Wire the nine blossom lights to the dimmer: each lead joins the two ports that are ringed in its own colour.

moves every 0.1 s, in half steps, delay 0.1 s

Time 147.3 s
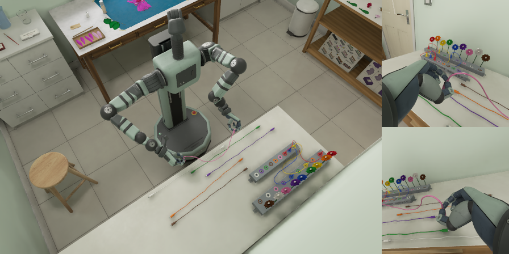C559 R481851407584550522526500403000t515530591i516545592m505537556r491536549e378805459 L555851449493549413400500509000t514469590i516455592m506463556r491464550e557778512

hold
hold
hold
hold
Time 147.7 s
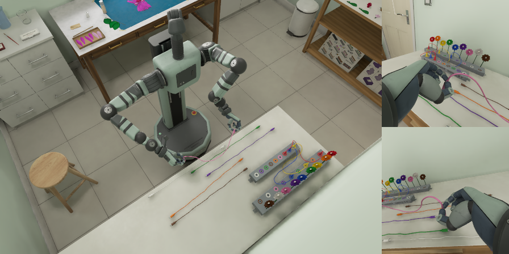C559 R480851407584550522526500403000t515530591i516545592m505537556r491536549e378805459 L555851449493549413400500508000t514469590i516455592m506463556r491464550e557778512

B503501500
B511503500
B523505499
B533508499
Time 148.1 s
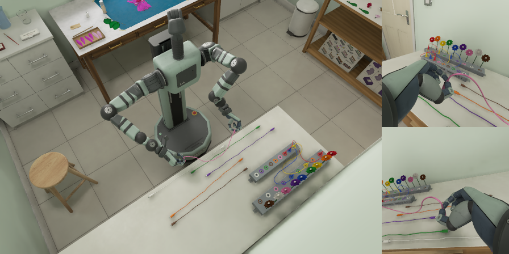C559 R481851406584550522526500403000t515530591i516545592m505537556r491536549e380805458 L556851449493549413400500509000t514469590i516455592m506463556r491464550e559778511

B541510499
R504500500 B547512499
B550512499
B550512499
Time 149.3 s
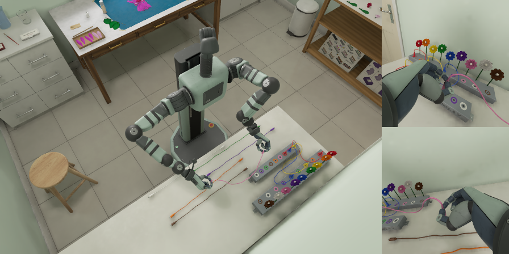C559 R518852373584550522525500403000t515530591i516545592m505537556r491536549e415806426 L593852415492550414400500509000t514469590i516455592m506463556r491464550e595777478

hold
hold
hold
hold
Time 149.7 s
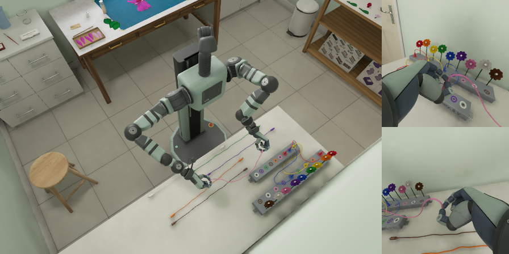C559 R517851374584550522525500403000t515530591i516545592m505537556r491536549e415805426 L592851415492549413400500509000t514469590i516455592m506463556r491464550e595778478

hold
hold
hold
hold
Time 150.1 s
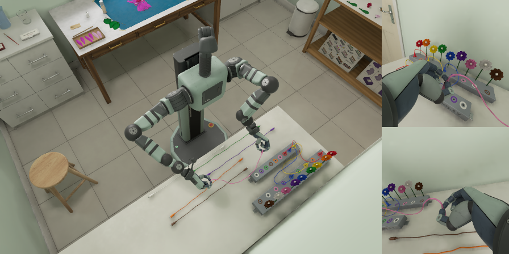C559 R517851374584550522525500403000t515530591i516545592m505537556r491536549e415805426 L592851415492549413400500509000t514469590i516455592m506463556r491464550e595778478

hold
hold
hold
hold
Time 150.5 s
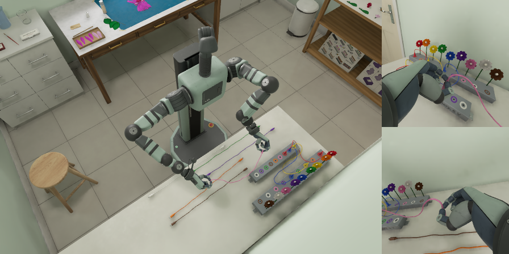C559 R517851373584550522525500403000t515530591i516545592m505537556r491536549e415805426 L592851415492549413400500509000t514469590i516455592m506463556r491464550e595778478

hold
hold
hold
hold
hold
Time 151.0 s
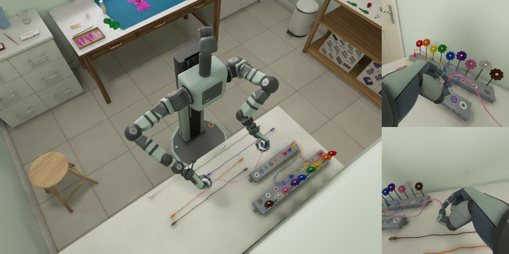C559 R517851373584550522525500403000t515530591i516545592m505537556r491536549e415805426 L592851415492549413400500509000t514469590i516455592m506463556r491464550e595778478

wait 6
L510504484498494501500e490500494
L518510461499490503500e487508489
L526516437500484504500
L535520421500478504500
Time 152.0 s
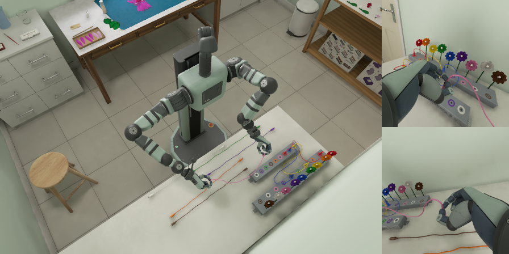C559 R517851374584550522525500403000t515530591i516545592m505537556r491536549e415805426 L595853409496549413400499504000t514469590i516455592m506463556r491464550e593778477

L541520414498478505500
L541520414498478505500
L538522417498478505500t501495498i501505497m500500499r500500499
L535522421499478503500t501494498m500500498r500500498
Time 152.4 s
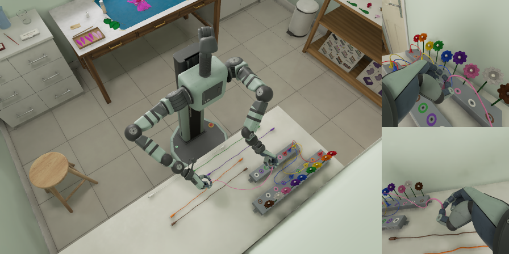C559 R518851373584550522525500403000t515530591i516545592m505537556r491536549e415805426 L604858389509549413401494486000t514469590i516455592m506463556r491464550e589788471

L530526432499484503500t501494497i501506496
L525534444499490503500t501494497m500500498
L520538456498494501500r500499499
L514542466t501494497
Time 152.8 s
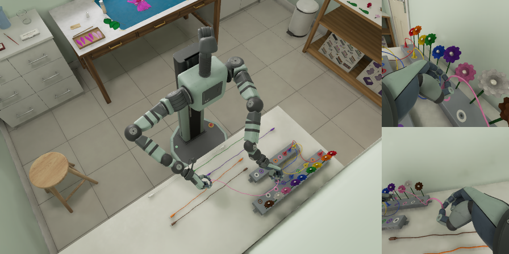C559 R517851373584550522525500403000t515530591i516545592m505537556r491536549e415805426 L610865374518549415403492475000t514469590i516455591m506463553r491464548e578804465

L507538478e451590501
L505528493e463570506
L506516503t501495498i501506497e476544506
Lt501497499i500504498e488522504
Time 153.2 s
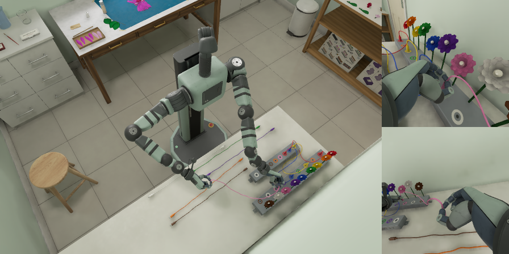C559 R517851373584550522525500403000t515530591i516545592m505537556r491536549e415805426 L612873369518549415404492475000t514469590i516455591m506463553r491463547e569822465

Li500503499m500500501r500501501e496508502
Lm500500502r500501502e498504501
Le498504501
Lm500500502e498504501
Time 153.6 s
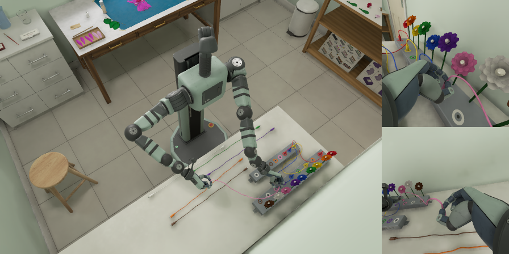C559 R517851373584550522525500403000t515530591i516545592m505537556r491536549e415805426 L612874369518549415404492475000t515469590i516455592m506463554r491464548e567824465

Le500502500
Le500502500
hold
hold
hold
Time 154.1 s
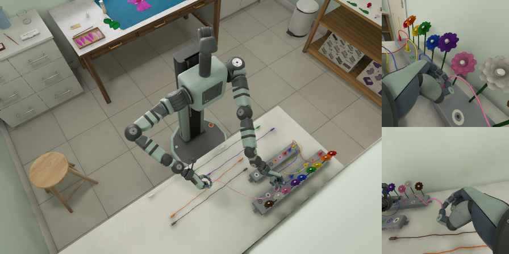C559 R517851373584550522525500403000t515530591i516545592m505537556r491536549e415805426 L612873369518548414404492475000t515469590i516455592m506463556r491464549e567824465

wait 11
L501502506
L502508508
L500508509
L499506507
